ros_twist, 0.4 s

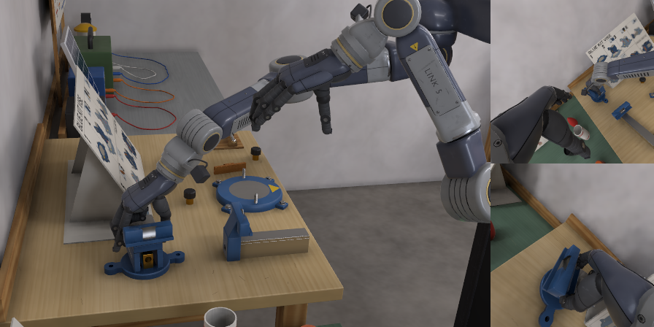R 749 -225 62, 0 0 -100, 99 -17 0, 65, tips 15 12 125, 23 103 125, 7 82 126, -10 40 66, -21 39 60. L 564 -24 345, 4 -15 -99, -87 48 -11, 96, tips 15 12 123, 21 -106 124, 4 -106 125, -13 -107 122, -28 -104 102. Base. Camera 1104 718 692, -47 -77 -42, -86 51 4

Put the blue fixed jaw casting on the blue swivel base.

right_twist: {linear: {x: 0.000, y: 0.000, z: 0.000}, angular: {x: 0.00, y: 0.00, z: 0.00}}
right_gripper: {position: 0.008}
right_thumb: {thumb_x: 0.007, thumb_y: 0.089, thumb_z: -0.025}
right_index: {index_x: -0.003, index_y: -0.052, index_z: 0.009}
right_middle: {middle_x: -0.002, middle_y: -0.049, middle_z: -0.013}
right_ring: {ring_x: 0.000, ring_y: 0.000, ring_z: -0.012}
right_little: {little_x: 0.001, little_y: 0.002, little_z: -0.011}
left_twist: {linear: {x: -0.001, y: 0.000, z: 0.000}, angular: {x: 0.00, y: 0.00, z: 0.00}}
left_gripper: {position: 0.096}
left_thumb: {thumb_x: 0.000, thumb_y: 0.000, thumb_z: 0.000}
left_index: {index_x: 0.000, index_y: 0.000, index_z: 0.000}
left_middle: {middle_x: 0.000, middle_y: 0.000, middle_z: 0.000}
left_ring: {ring_x: 0.000, ring_y: 0.000, ring_z: 0.000}
left_little: {little_x: 0.000, little_y: 0.000, little_z: 0.000}
cmd_vel: {linear: {x: 0.000, y: 0.000}, angular: {z: 0.000}}
